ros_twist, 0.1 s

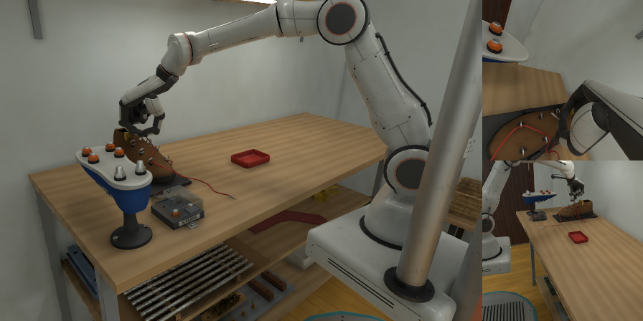R 672 406 129, 12 -9 -99, 60 80 0, 0, tips 24 57 155, 26 74 157, 9 62 95, -14 59 85, -30 57 77. Base. Camera -268 726 445, 75 -55 -37, -58 -82 4

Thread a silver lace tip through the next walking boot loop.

twist: {linear: {x: -0.016, y: 0.004, z: 0.000}, angular: {x: -0.09, y: -0.01, z: 0.35}}
gripper: {position: 0.000}
thumb: {thumb_x: 0.000, thumb_y: 0.000, thumb_z: 0.000}
index: {index_x: 0.000, index_y: 0.000, index_z: 0.000}
middle: {middle_x: 0.000, middle_y: 0.000, middle_z: 0.000}
ring: {ring_x: 0.000, ring_y: 0.000, ring_z: 0.000}
little: {little_x: 0.000, little_y: 0.000, little_z: 0.000}
cmd_vel: {linear: {x: 0.000, y: 0.000}, angular: {z: 0.00}}
